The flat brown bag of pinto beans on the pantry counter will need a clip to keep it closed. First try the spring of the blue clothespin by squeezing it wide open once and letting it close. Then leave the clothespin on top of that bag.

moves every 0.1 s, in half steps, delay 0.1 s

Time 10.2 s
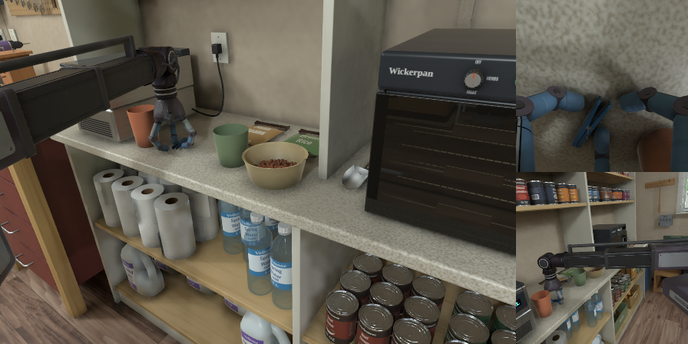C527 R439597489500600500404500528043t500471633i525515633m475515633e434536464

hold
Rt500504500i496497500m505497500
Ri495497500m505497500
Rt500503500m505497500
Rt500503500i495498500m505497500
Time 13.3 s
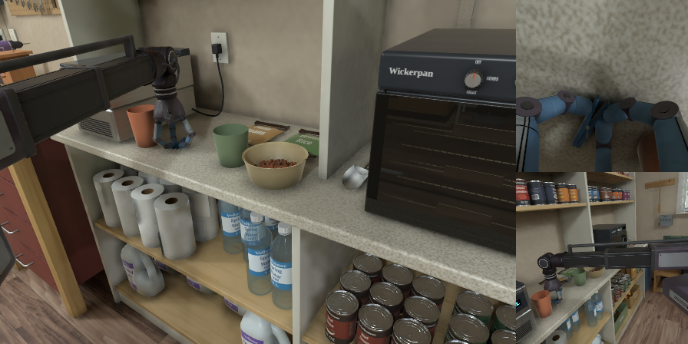C527 R439597489500600500404500528012t500479633i507507631m491507630e434536464

Rt500501499
Ri502499500
Rm499500500
hold
Rt500502499
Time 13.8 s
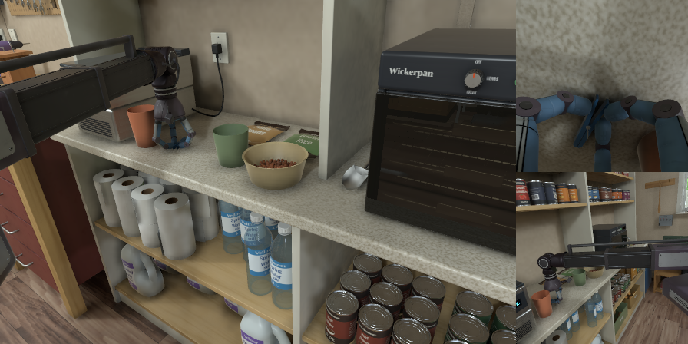C527 R439597489500600500404500528014t500479632i509506631m489508630e434536464

hold
Rt500502500i503500501m499499502
Rm501498502
Rt500501500i502500501
Ri501500501m503497501
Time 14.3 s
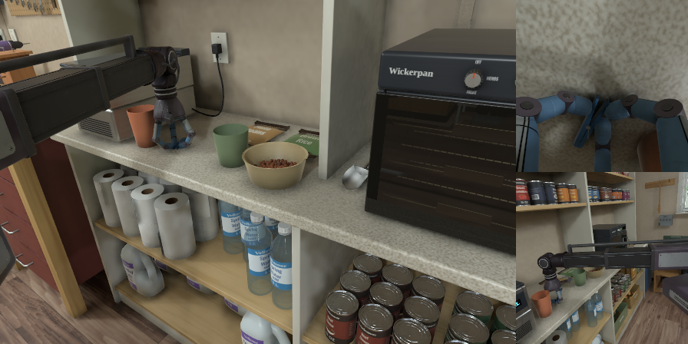C527 R439597489500600500404500528015t500480633i511507632m489507632e434536464

Rm504497500
Rm504497500
Rm504496500
Rm505496499
Rt500503499m501498498
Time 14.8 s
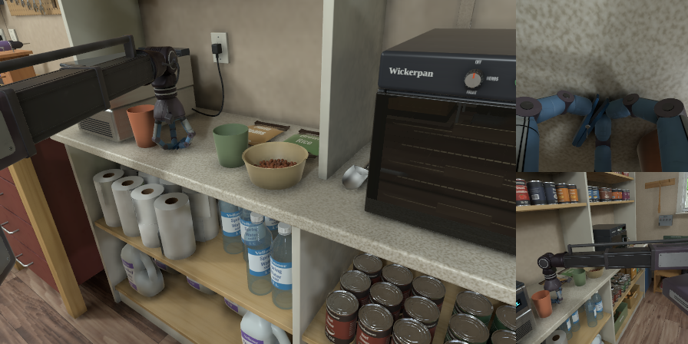C527 R439597489500600500404500528013t500479633i512507632m492506633e434536464

hold
hold
Ri499500500
hold
hold
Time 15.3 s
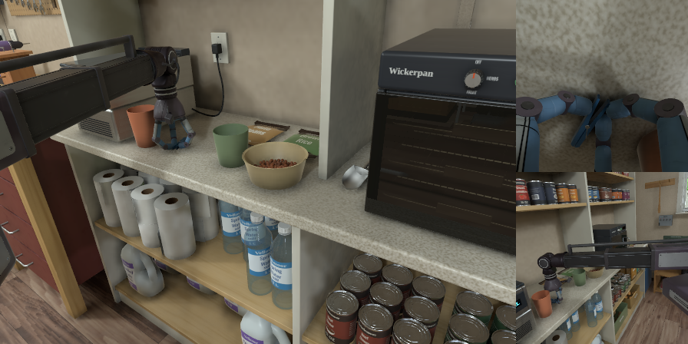C527 R439597489500600500404500528013t500480633i511507632m492506633e434536464

R500498500
R500488500e500488500
R500472500e500472500
R500456500e500456500
R500448500e500448500
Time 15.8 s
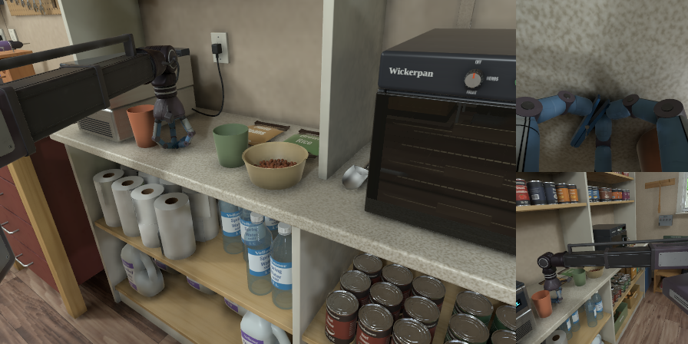C527 R439596489500600500404500528013t500480633i511507633m492506633e434534464

R500454500e500454500
hold
hold
hold
hold
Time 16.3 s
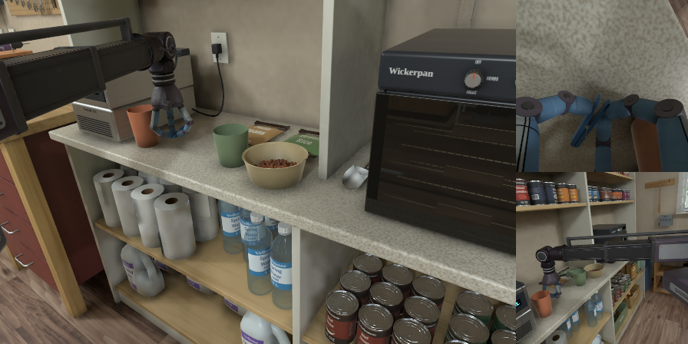C527 R439588489500600500404500528013t500480633i511507633m492506633e434527464

R520500503
R540500507
R570500514
R590500518
R612500522
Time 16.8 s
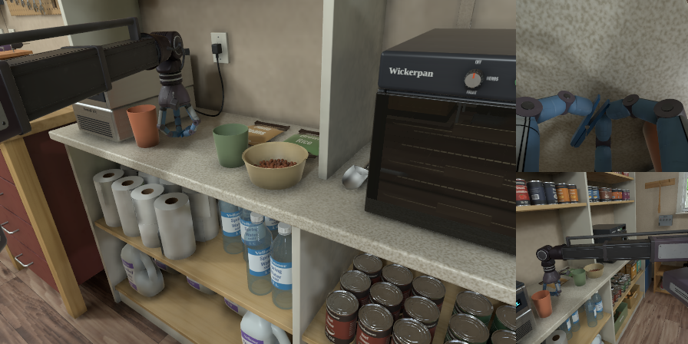C527 R446588490500600500404500528013t500480633i511507633m492506633e438527465

R624500524
R634500526
R635500527
R635500527
R633500528
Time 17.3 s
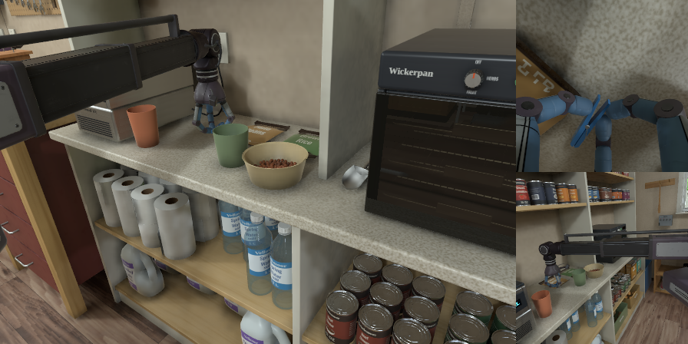C527 R473588495500600500404500528013t500480633i511507633m492506633e464527472

R624500524
R605500522
R582500517
R560500512
R536500507
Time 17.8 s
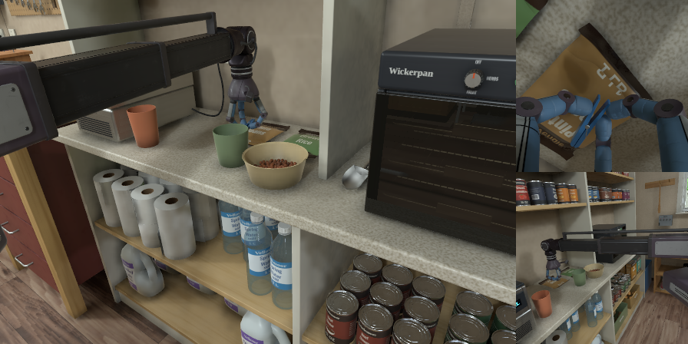C527 R493588499500600500404500528013t500480633i511507633m492506633e483527477

R518500503
hold
hold
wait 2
R500510500e502510501
R500522500e502524501
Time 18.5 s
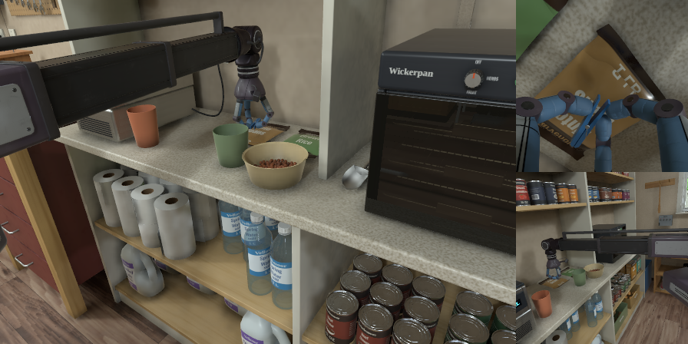C527 R496588500500600500404500528013t500480633i511507633m492506633e485527477

R500536500e502536501
R500538500e502538501
hold
hold
hold
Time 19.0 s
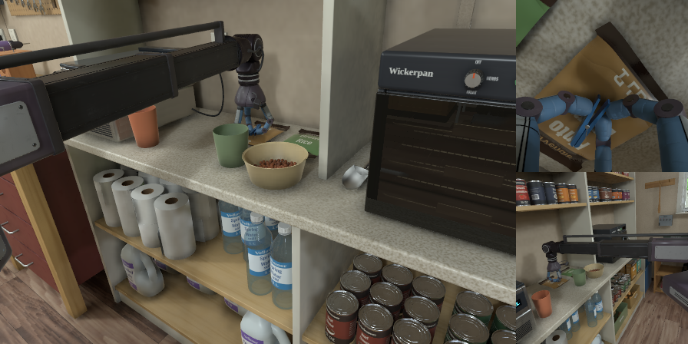C527 R496594500500600500404500528013t500480633i511507633m492506633e485532477

hold
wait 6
Rt500501500i501500500m499499500
Rt500498500i506503500m493502500
Rt500495500i510505500m487506500
Rt500494500i511505500m487506499
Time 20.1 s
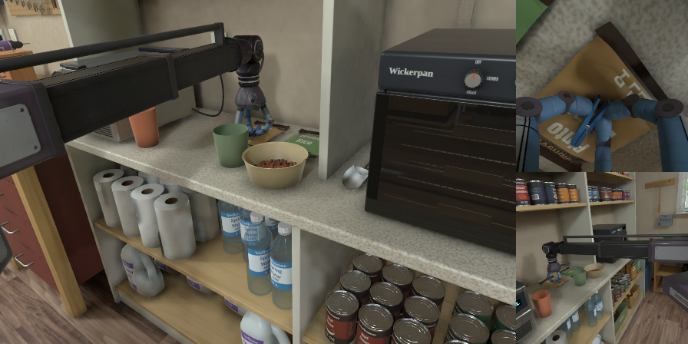C527 R496594500500600500404500528018t500479633i514509632m489507633e485533477

Rt500496499m491505500
hold
Ri501501500
hold
hold
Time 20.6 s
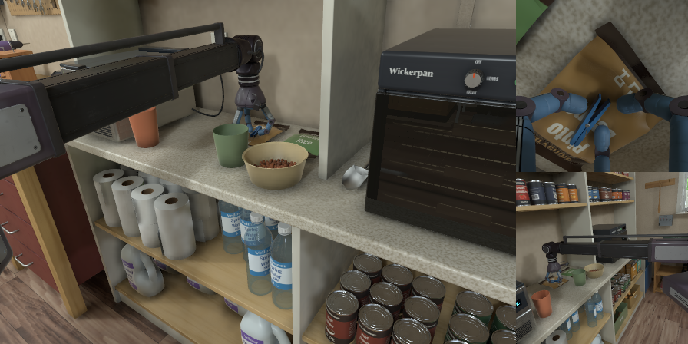C527 R496594500500600500404500528036t500474632i522513633m478513633e485533477

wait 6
R500492500e502492501
R500478500e502478501
R500460500e502462501
R500442500e502448501
R500428500e502442501
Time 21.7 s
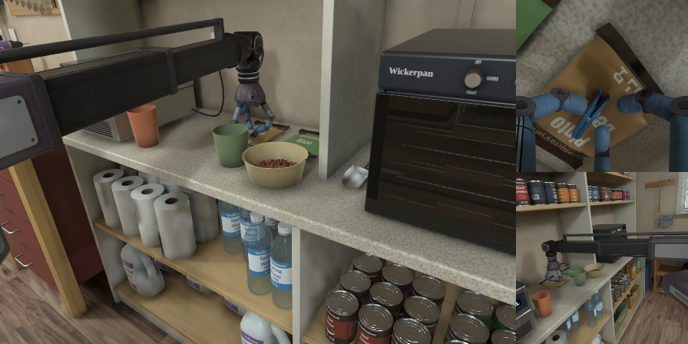C527 R496590500500600500404500528036t500474632i522513633m478513633e485528477

R500426500e502438501
R500424500e502438501
R500426500e502438501
R500424500e503438499
R500426500e503438499
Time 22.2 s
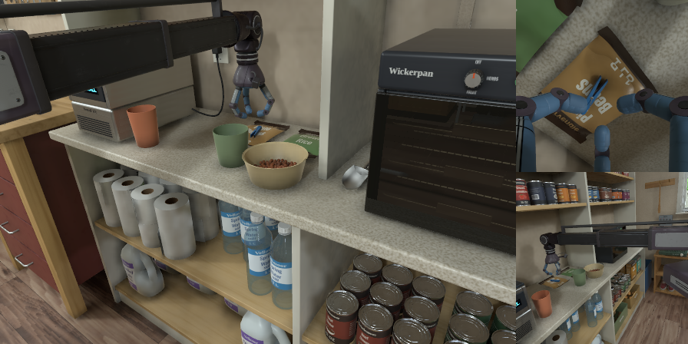C527 R496578500500600500404500528036t500474632i522513633m478513633e485518477

R500428500e503438499
R500434500e503438499
R500448500e503448499
hold
hold
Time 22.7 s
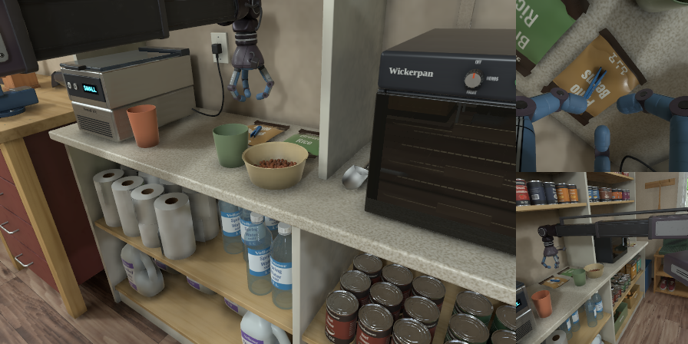C527 R496566500500600500404500528036t500474632i522513633m478513633e485506477

hold
hold
hold
hold
hold
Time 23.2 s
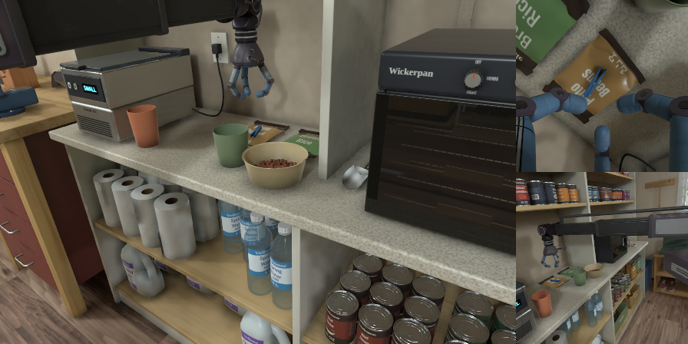C527 R496566500500600500404500528036t500474632i522513633m478513633e485504477

hold
hold
hold
hold
hold
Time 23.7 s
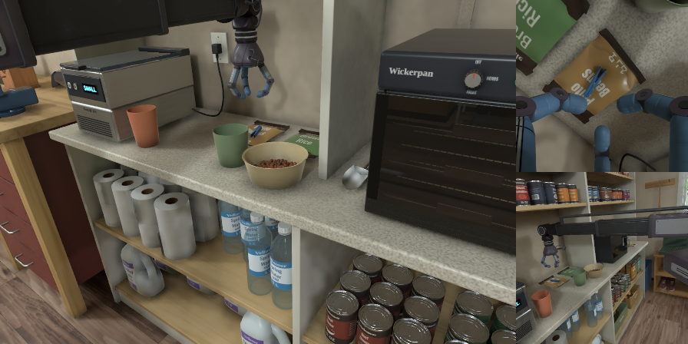C527 R496566500500600500404500528036t500474632i522513633m478513633e485504477

done
